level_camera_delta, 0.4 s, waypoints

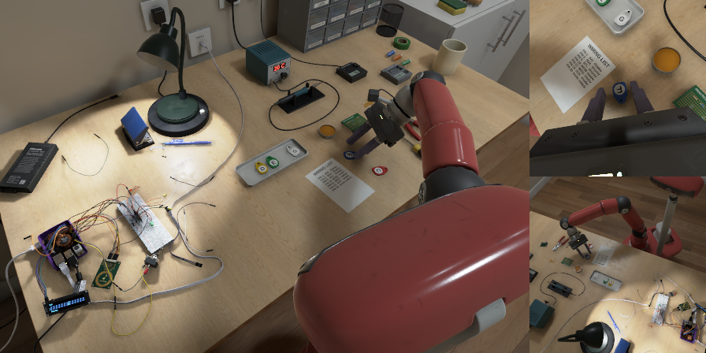R 261 659 646, -59 80 -11, -18 0 98, 44. Camera 693, 2 77 63, 100 -3 0

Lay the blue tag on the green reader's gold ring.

R494516499500500500500
